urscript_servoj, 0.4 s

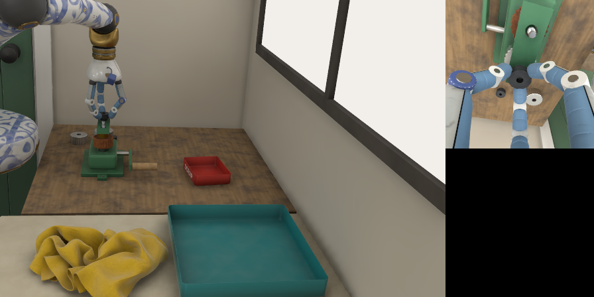R joints 57 61 96 127 -64 77 -96, 400 57 142, 1 0 -100, -96 28 -1, 23, tips 0 -20 147, 17 9 146, -17 10 146. Torso joints 523. Base. Camera 445 -1360 586, 19 92 -35, 98 -17 8
servoj([1.0000, 1.0673, 1.6683, 2.2142, -1.1108, 1.3425, -1.6733])
rq_move(214)
set_thumb([0.000, -0.020, 0.147])
set_index([0.017, 0.009, 0.146])
set_middle([-0.017, 0.010, 0.146])
set_torso([0.523])
set_base([0.000, 0.000, 0.0000])

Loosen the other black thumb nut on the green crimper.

servoj([1.0103, 0.9589, 1.6252, 2.2084, -1.0391, 1.2574, -1.1836])
rq_move(205)
set_thumb([0.000, -0.021, 0.146])
set_index([0.018, 0.010, 0.146])
set_middle([-0.020, 0.011, 0.146])
